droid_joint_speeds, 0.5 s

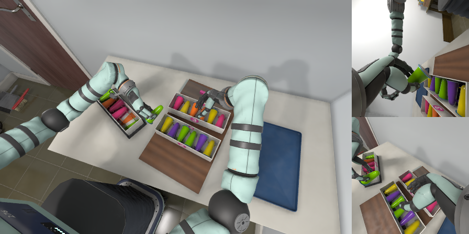R joints 69 49 -27 64 131 -117 54, 576 -232 253, -53 37 -76, 83 41 -38, 37, tips 13 14 104, 18 64 106, 4 65 105. L joints 62 15 -24 72 127 -97 -62, 514 -68 208, 15 -60 -79, 63 67 -39, 24, tips 13 -21 104, 17 -57 105, 3 -57 105. Torso joints 237. Base. Camera 317 -292 760, 36 22 -91, 43 -90 -5

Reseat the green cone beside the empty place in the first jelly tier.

[0.33, -0.24, -0.16, -0.40, 0.26, -0.13, 0.27, 0.53, 0.000, 0.000, 0.000, 0.000, 0.000, 0.000, 0.000, 0.000, 0.000, 0.25, -0.09, -0.14, -0.14, -0.14, 0.21, -0.31, 0.89, 0.000, 0.000, 0.000, 0.000, 0.000, 0.000, 0.000, 0.000, 0.000, -0.002, 0.000, 0.000, 0.000]
